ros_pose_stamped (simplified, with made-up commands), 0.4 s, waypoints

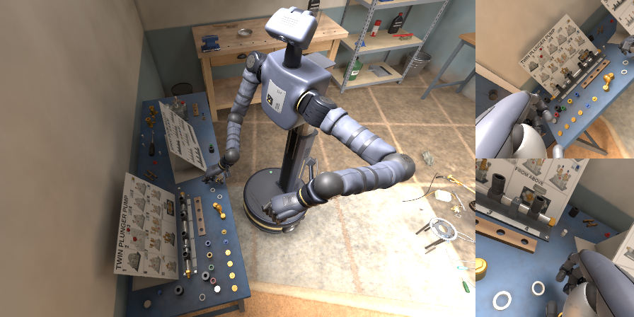R 502 36 835, 9 9 -99, 87 -50 3, 18, tips 17 24 106, 17 70 108, 6 44 74, -10 40 66, -22 39 59. L 420 460 1153, 0 0 -100, -88 48 0, 23, tips 17 -21 106, 16 -73 108, 6 -44 74, -10 -40 66, -21 -39 60. Base. Camera 685 697 1860, -29 -57 -77, -87 49 -4
right_pose: {position: {x: 0.5021, y: 0.0358, z: 0.8347}, orientation: {x: -0.864, y: -0.500, z: -0.060, w: 0.019}}
right_gripper: {position: 0.0178}
right_thumb: {thumb_x: 0.0168, thumb_y: 0.0241, thumb_z: 0.1063}
right_index: {index_x: 0.0169, index_y: 0.0698, index_z: 0.1076}
right_middle: {middle_x: 0.0063, middle_y: 0.0439, middle_z: 0.0740}
right_ring: {ring_x: -0.0102, ring_y: 0.0405, ring_z: 0.0658}
right_little: {little_x: -0.0217, little_y: 0.0389, little_z: 0.0593}
left_pose: {position: {x: 0.4200, y: 0.4604, z: 1.1530}, orientation: {x: -0.512, y: 0.859, z: -0.002, w: 0.001}}
left_gripper: {position: 0.0228}
left_thumb: {thumb_x: 0.0168, thumb_y: -0.0206, thumb_z: 0.1063}
left_index: {index_x: 0.0164, index_y: -0.0732, index_z: 0.1079}
left_middle: {middle_x: 0.0064, middle_y: -0.0437, middle_z: 0.0738}
left_ring: {ring_x: -0.0098, ring_y: -0.0404, ring_z: 0.0660}
left_little: {little_x: -0.0211, little_y: -0.0388, little_z: 0.0599}
base: {forward: 0.0000, left: 0.0000, turn_left: 0.000}

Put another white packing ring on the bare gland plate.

right_pose: {position: {x: 0.5153, y: 0.0463, z: 0.8107}, orientation: {x: -0.864, y: -0.499, z: -0.054, w: 0.021}}
right_thumb: {thumb_x: 0.0172, thumb_y: 0.0246, thumb_z: 0.1061}
right_index: {index_x: 0.0168, index_y: 0.0699, index_z: 0.1077}
right_middle: {middle_x: 0.0064, middle_y: 0.0437, middle_z: 0.0733}
right_ring: {ring_x: -0.0102, ring_y: 0.0405, ring_z: 0.0660}
right_little: {little_x: -0.0214, little_y: 0.0389, little_z: 0.0593}
left_pose: {position: {x: 0.4201, y: 0.4602, z: 1.1531}, orientation: {x: -0.512, y: 0.859, z: -0.002, w: 0.001}}
left_gripper: {position: 0.0229}
left_thumb: {thumb_x: 0.0169, thumb_y: -0.0207, thumb_z: 0.1063}
left_index: {index_x: 0.0163, index_y: -0.0727, index_z: 0.1076}
left_ring: {ring_x: -0.0098, ring_y: -0.0404, ring_z: 0.0657}
left_little: {little_x: -0.0209, little_y: -0.0387, little_z: 0.0599}
